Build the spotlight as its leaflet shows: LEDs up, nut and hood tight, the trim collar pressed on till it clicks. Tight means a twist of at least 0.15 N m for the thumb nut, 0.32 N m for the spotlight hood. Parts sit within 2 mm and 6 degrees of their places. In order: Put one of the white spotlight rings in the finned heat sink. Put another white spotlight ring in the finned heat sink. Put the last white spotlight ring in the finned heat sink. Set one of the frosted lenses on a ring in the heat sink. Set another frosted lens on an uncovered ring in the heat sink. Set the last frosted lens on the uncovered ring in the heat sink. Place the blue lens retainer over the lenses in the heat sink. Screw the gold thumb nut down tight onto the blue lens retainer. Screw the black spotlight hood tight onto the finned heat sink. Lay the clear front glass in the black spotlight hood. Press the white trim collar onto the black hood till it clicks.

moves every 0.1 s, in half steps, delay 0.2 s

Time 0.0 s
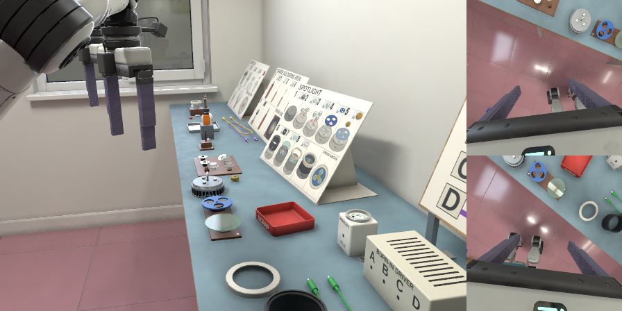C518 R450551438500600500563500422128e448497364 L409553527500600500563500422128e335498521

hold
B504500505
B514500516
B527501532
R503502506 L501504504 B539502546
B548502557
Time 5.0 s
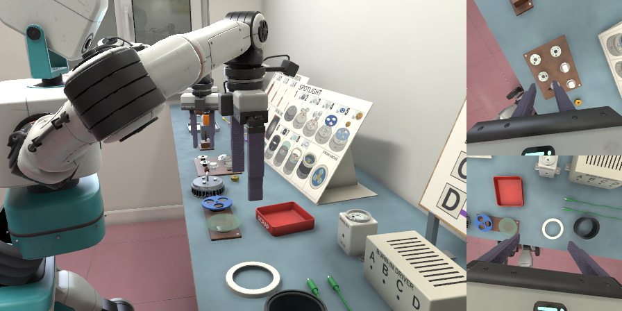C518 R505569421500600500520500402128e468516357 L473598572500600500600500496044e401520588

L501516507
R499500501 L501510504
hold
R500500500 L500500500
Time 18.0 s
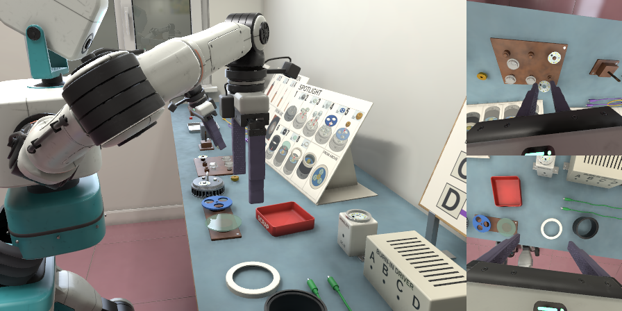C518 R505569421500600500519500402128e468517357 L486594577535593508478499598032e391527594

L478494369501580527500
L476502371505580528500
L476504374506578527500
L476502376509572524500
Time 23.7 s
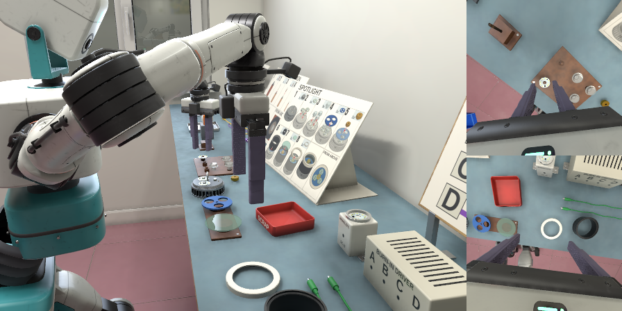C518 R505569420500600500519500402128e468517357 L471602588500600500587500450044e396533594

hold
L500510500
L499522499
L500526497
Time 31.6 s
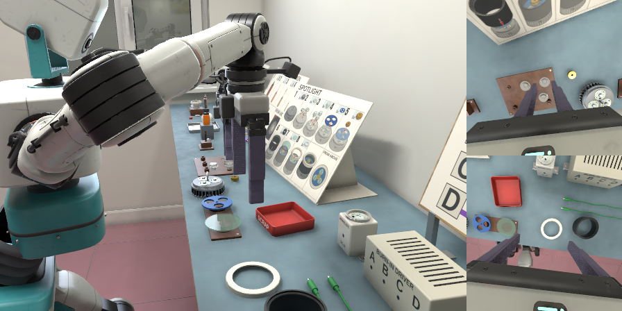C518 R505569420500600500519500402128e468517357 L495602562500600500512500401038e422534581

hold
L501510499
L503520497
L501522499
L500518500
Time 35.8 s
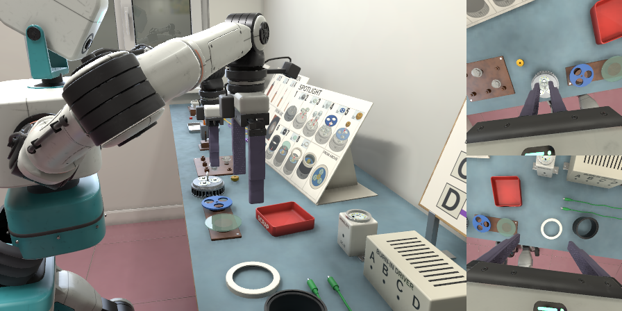C518 R505569420500600500519500402128e468517357 L485593521500600500512500401023e429524571

L501512501
L501524501
L500528500
L500524500
L500520500
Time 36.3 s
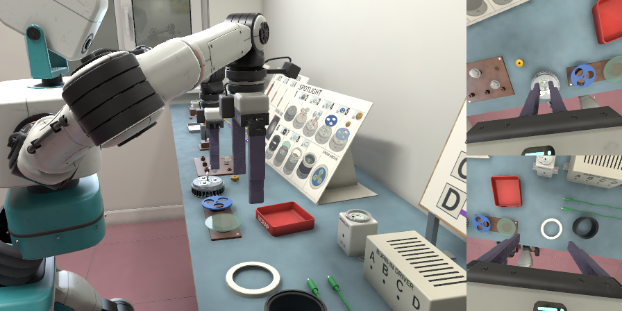C518 R505569420500600500519500402128e468517357 L485597521500600500512500401023e430526572

L500516500
L500512500
L500508500
hold
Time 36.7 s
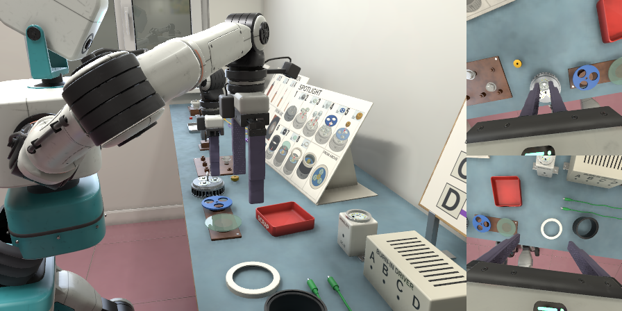C518 R505569420500600500519500402128e468517357 L485601521500600500512500401023e430528572

hold
L500502500500500500510
hold
hold
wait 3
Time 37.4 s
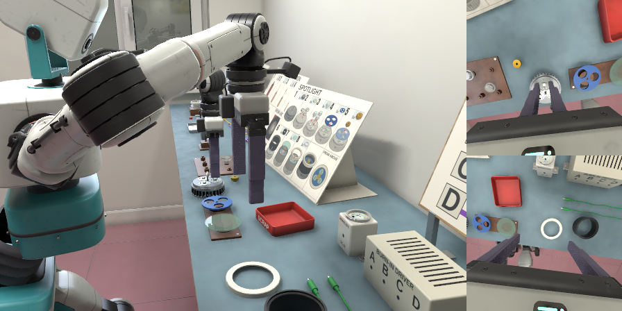C518 R505569420500600500519500402128e468517357 L485601521500600500512500401033e430528572

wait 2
L500484500500498500505
L500470506
L496470534500490500500
L491478566500480500500
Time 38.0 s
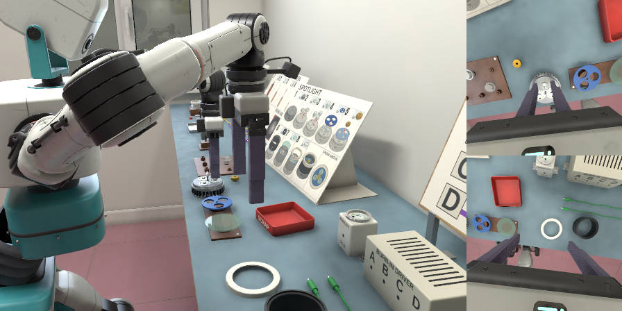C518 R505569420500600500519500402128e468517357 L485599521500600500513500401033e430527572

L489492596500470500500e448494544
L486504616500460500500
L486508624500458500500
L486512618501462501500
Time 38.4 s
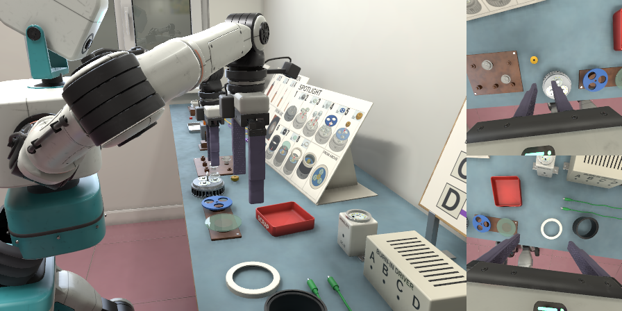C518 R505569420500600500519500402128e468517357 L483596541500600500535500406038e419527582

L492520590501470501500
L500524558500482500500
L504522530500492500500
L507518513
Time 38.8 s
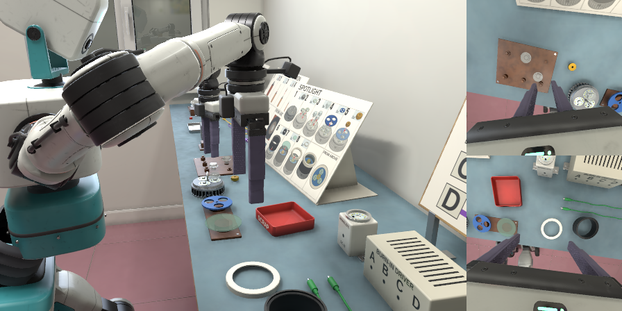C518 R505569421500600500519500402128e468517357 L481599560500600499554500416038e410531588

L506512503503500500500
L503506500
hold
L500502500
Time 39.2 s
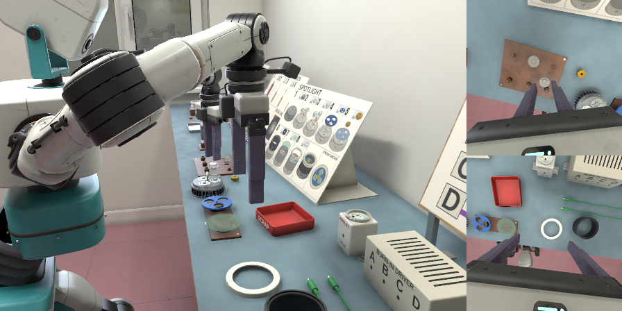C518 R505569420500600500519500402128e468517357 L482603563500600500556500417038e411532588

hold
hold
L501510499
L501520499
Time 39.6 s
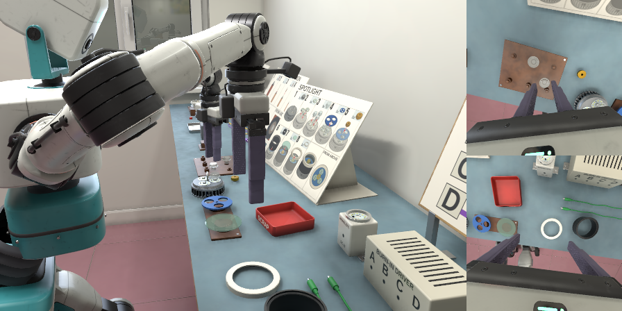C518 R505569420500600500519500402128e468517357 L482603563500600500556500417038e411532588

L500522500
L500518500
L500512500
L500508500
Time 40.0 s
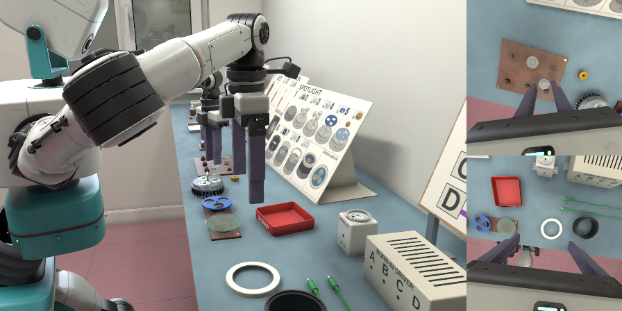C518 R505569420500600500519500402128e468517357 L482607563500600500556500417038e411534588

L500506500
hold
hold
L499500499500500500480
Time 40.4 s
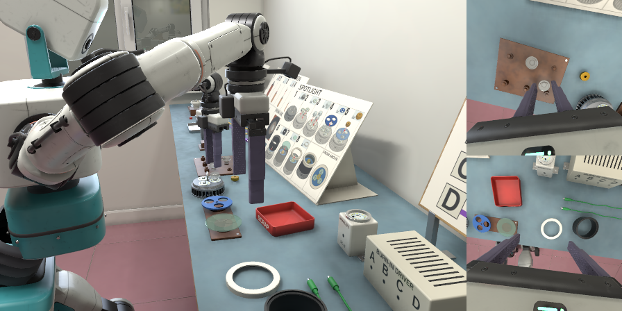C518 R505569420500600500519500402128e468517357 L482608563500600500556500417038e411534588

hold
hold
hold
hold
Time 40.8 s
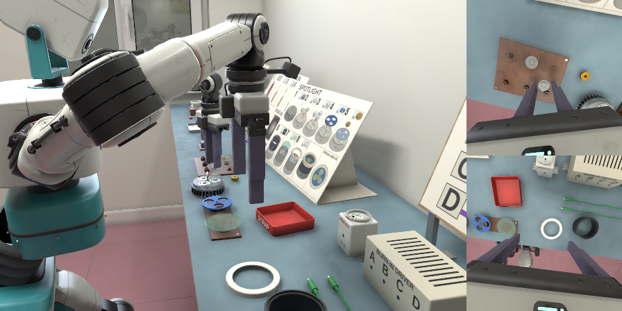C518 R505569420500600500519500402128e468517357 L482608563500600500556500417025e411534588

hold
L500500500500500500493
L500500500500500500504
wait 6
L500486500
L500468500500496500500e497480497
L499440490500474500500e499468493
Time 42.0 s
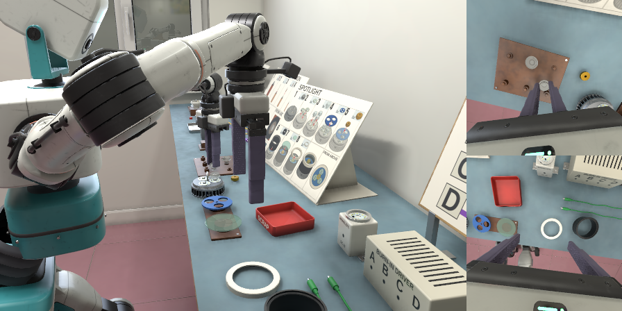C518 R505569421500600500519500402128e468517357 L482607563500600500556500417023e411534588

L498422474500450500500e502460487
L494428450500430500500e508458482
L492446428499418501500e515460478
L489468413499412501500
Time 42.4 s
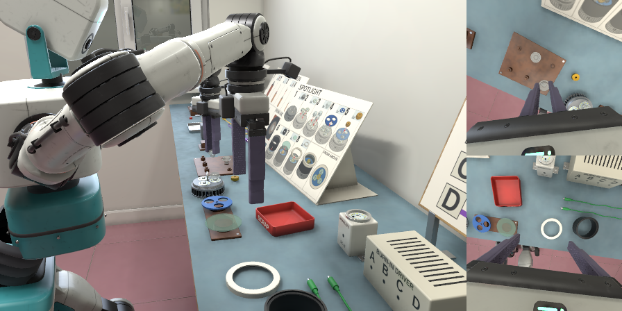C518 R505569420500600500519500402128e468517357 L481591555500600501586500448023e412526586

L487486405500408500500
L487498399499410499500
L488502401497416500500e528468462
L488510423497436500500
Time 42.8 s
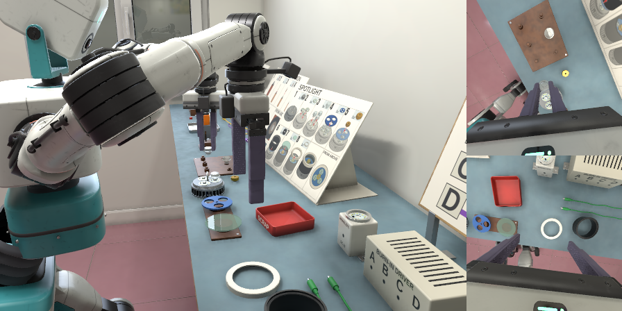C518 R505569420500600500519500402128e468517357 L479588536500600501600500506023e417519579

L491516450500460500500
L495518477497482500500
L497516497497494500500
L498512504
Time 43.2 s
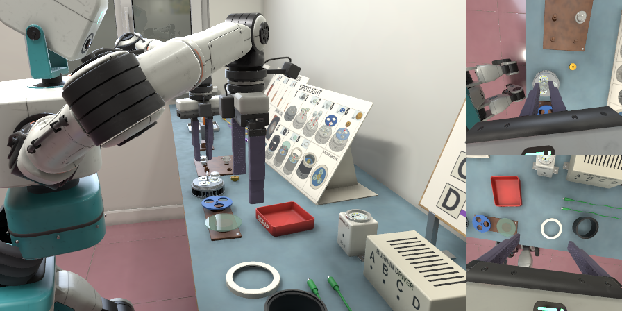C518 R505569420500600500519500402128e468517357 L477591524500600500592500538023e421515574

L500508503
hold
L500500500
hold
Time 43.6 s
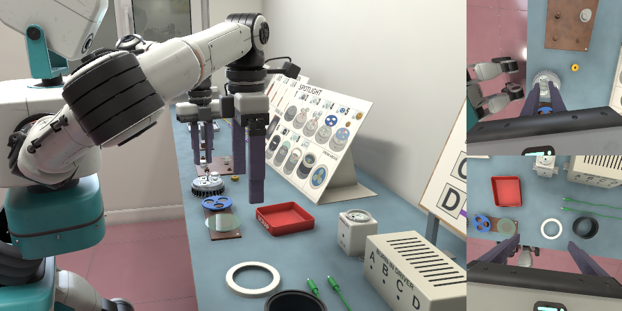C518 R505569420500600500519500402128e468517357 L476593525500600500592500539023e421516575

hold
L500512500
L500524500
L500528500
L500524500
L499520499
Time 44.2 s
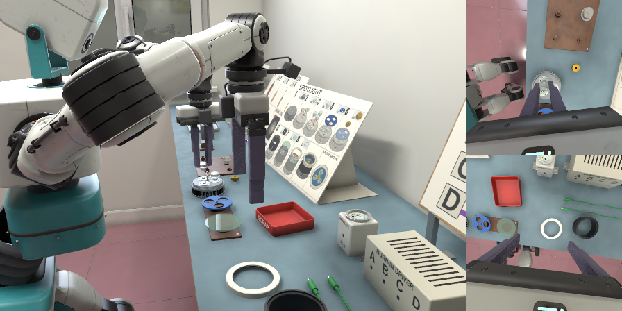C518 R505569420500600500519500402128e468517357 L476597525500600500592500539023e422518575

L500516500
L500510500
L500508500
hold
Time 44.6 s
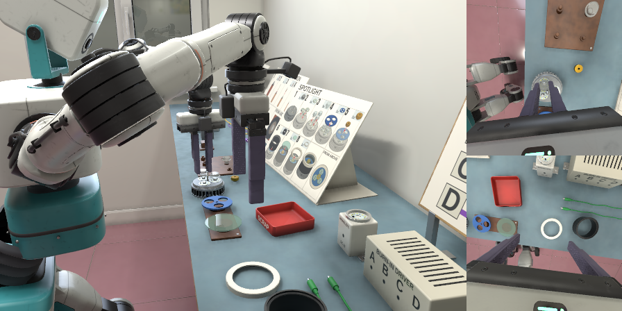C518 R505569420500600500519500402128e468517357 L476601525500600500592500539023e423520576

hold
L500500500500500500510
hold
hold
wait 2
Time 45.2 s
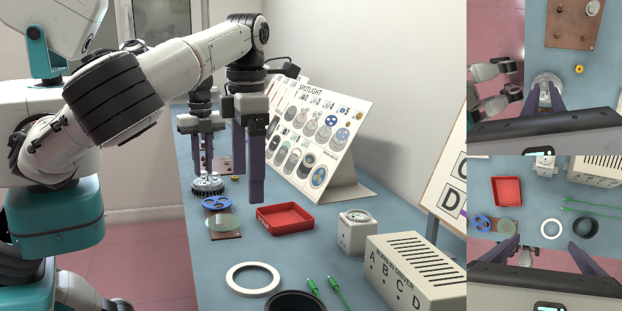C518 R505569420500600500519500402128e468517357 L476601525500600500592500539023e423520576

hold
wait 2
L500486500500500500505
L503472506
L509470530500506500500
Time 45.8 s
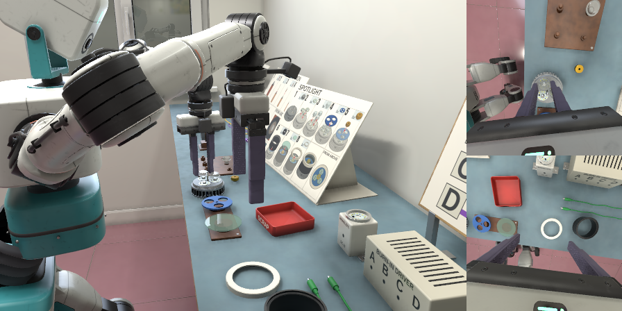C518 R505569420500600500519500402128e468517357 L476601525500600500592500539033e422519576

L517474558500514500500
L529486588500524500500
L534500608500530500500e478516524
L537506617501532501500e484522521
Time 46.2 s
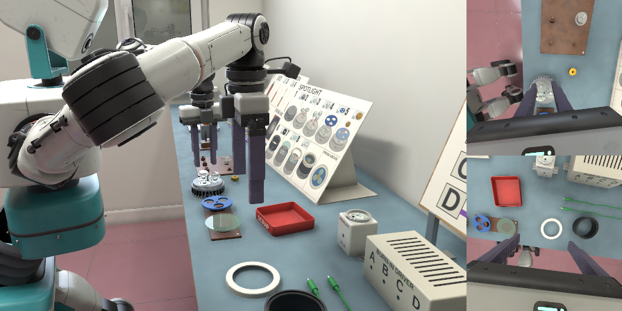C518 R505569420500600500519500402128e468517357 L479595534500600500595500532038e418521579

L537506617503534500500e491524517
L535508615501534499500e495522513
L533510610501530499500
L525516584503520500500
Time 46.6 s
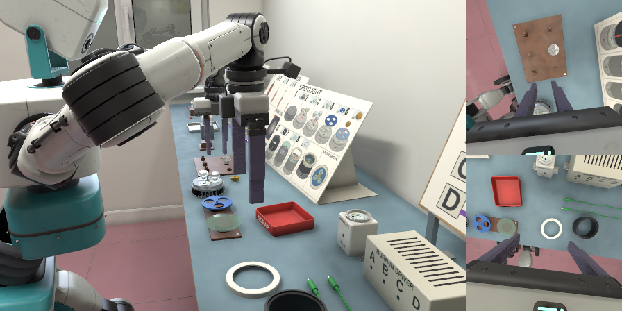C518 R505569420500600500519500402128e468517357 L487596559500600499600500507038e416525583

L517520553503512500500
L509520527501506499500
L504516513
L501512504
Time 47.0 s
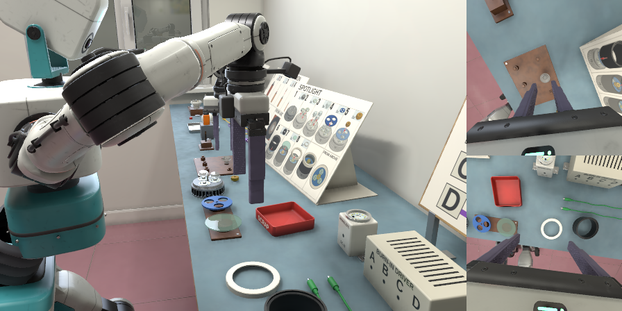C518 R505569420500600500519500402128e468517357 L492599576499600499600501494038e417529584

L501508501
hold
hold
hold
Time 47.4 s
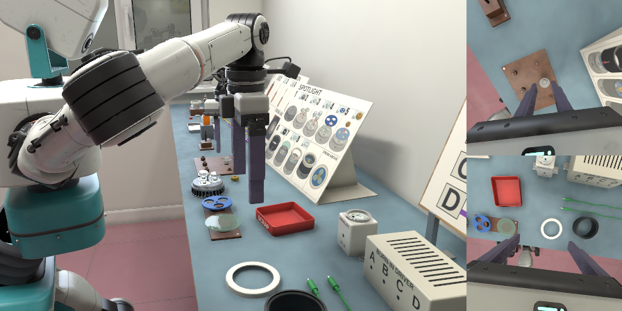C518 R505569420500600500519500402128e468517357 L492602577500600500600500493038e417530584

L501510499
L501520499
L500522497
L501518499
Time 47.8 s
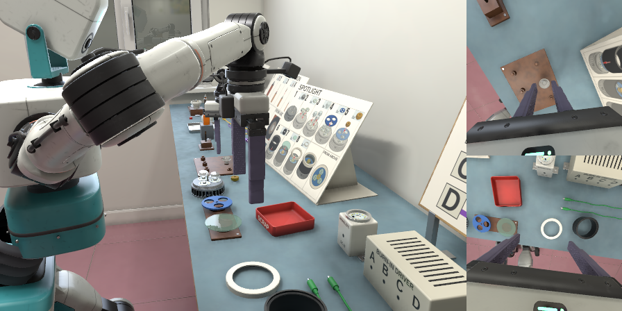C518 R505569420500600500519500402128e468517357 L492604577500600500600500493038e418531584

L500514500
L500510500
hold
hold
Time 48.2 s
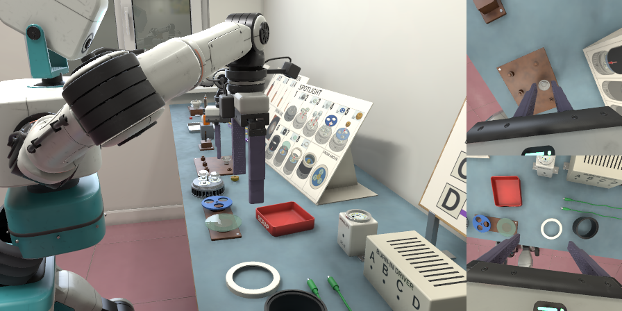C518 R505569420500600500519500402128e468517357 L492607576500600500600500493038e418533584

L500500500500500500480
hold
hold
hold
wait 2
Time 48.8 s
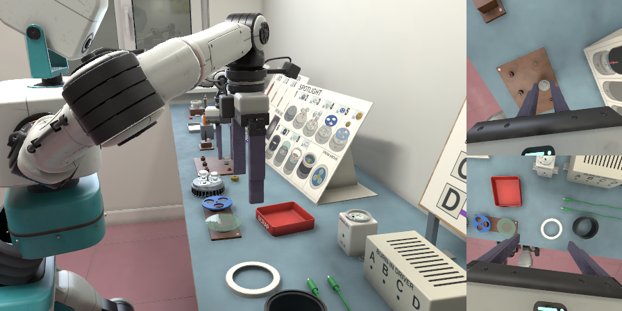C518 R505569420500600500519500402128e468517357 L492607576500600500600500493024e418533584

L500500500500500500493
L500500500500500500504
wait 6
L500484500
L499466499
L498438486500502500500
L492422469
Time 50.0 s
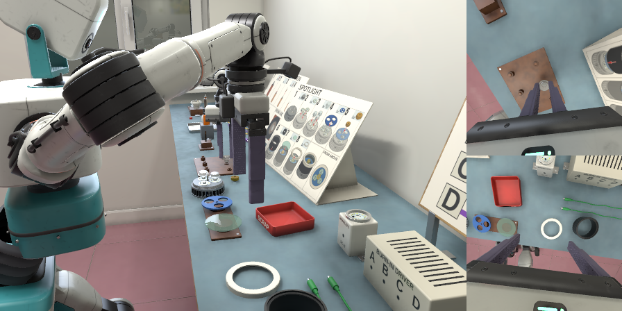C518 R505569420500600500519500402128e468517357 L492602576500600500600500493023e418531584

L485430435500504500500e495458489
L476452402
L472476386501504501500
L469492380499506501500
